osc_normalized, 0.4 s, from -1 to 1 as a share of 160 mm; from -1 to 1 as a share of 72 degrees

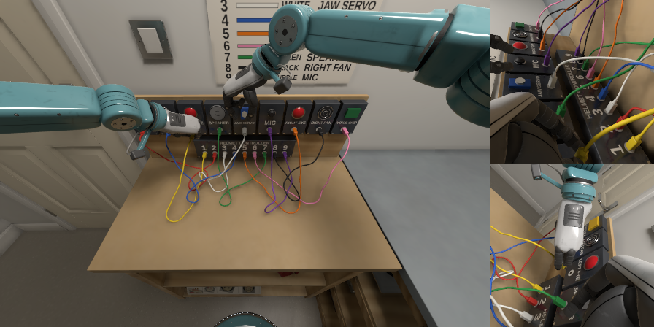R 597 11 247, 19 -6 -98, 27 96 0, 11, tips 15 28 124, 15 66 126, 6 43 74. L 620 174 164, 60 16 -79, -25 97 0, 0, tips 11 -43 122, 20 -61 127, 6 -36 72. Base. Head 0 46. Camera 177 0 494, 70 0 -72, 0 -100 0

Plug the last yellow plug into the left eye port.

[0.000, 0.000, 0.000, 0.000, 0.000, 0.000, 0.77, 0.000, 0.000, 0.000, 0.000, 0.000, 0.000, 0.000, 0.000, 0.000, 0.044, 0.000, -0.001, 0.011, -0.030, 0.031, 1.00, 0.000, 0.000, 0.000, 0.000, 0.000, 0.000, 0.000, 0.000, 0.000, 0.000, 0.000, 0.000, 0.000, 0.000]
